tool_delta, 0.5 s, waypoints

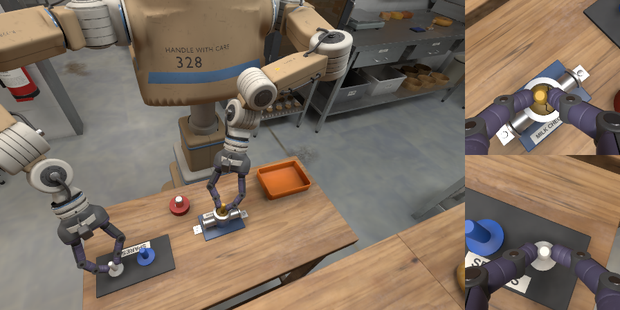R -240 575 171, 38 82 -43, -74 0 -67, 9, tips 0 -12 146, 0 14 147. L 14 531 308, -15 82 -55, -97 0 26, 9, tips 0 12 147, 0 -14 147. Base. Camera 627, 5 74 67, 100 -7 0

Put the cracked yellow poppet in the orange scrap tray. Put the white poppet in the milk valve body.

R509500488500500500491t500507497i500489496 L509500487500500500491t500492497i500511496 B500500500
